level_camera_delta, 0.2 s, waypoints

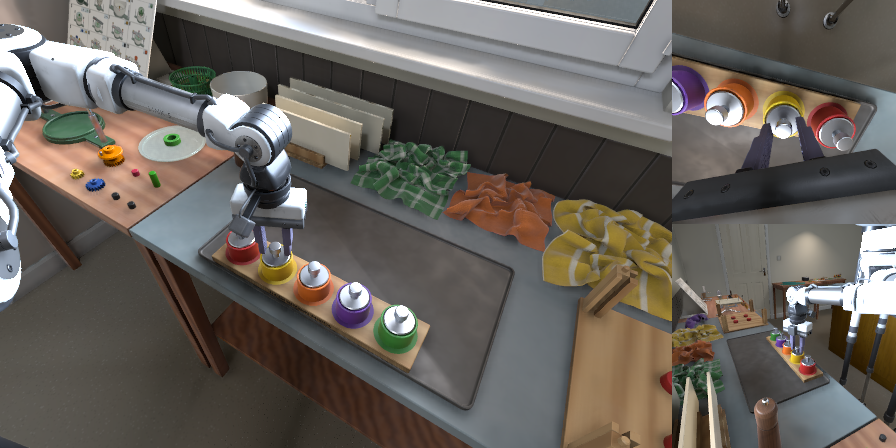R -90 485 413, 0 100 -1, -100 0 7, 33. Base. Camera 568, 3 72 70, 100 -4 0

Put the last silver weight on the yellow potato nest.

R502476489500505500500 B500500500
